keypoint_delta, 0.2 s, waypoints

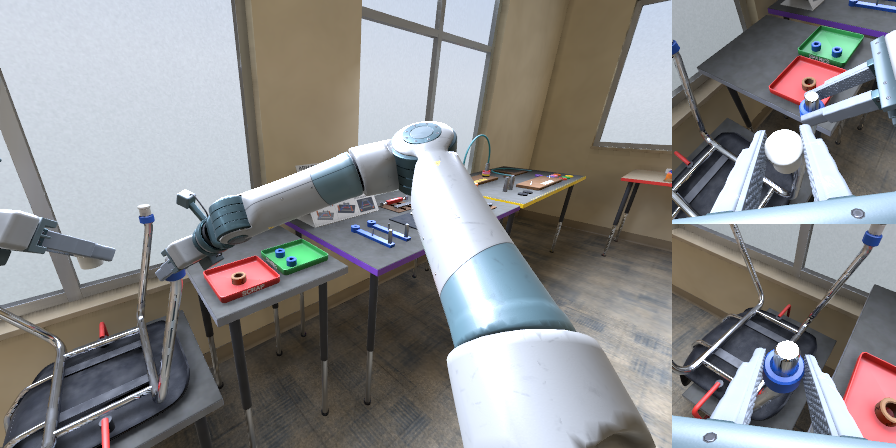R -365 320 560, -72 59 36, 45 0 89, 42. L -435 230 462, 16 62 77, 98 0 -20, 36. Base. Camera 478, 0 35 94, 100 0 0

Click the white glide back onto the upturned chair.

R498500500492505474517504524 L500500501464501507535501493 B500500500
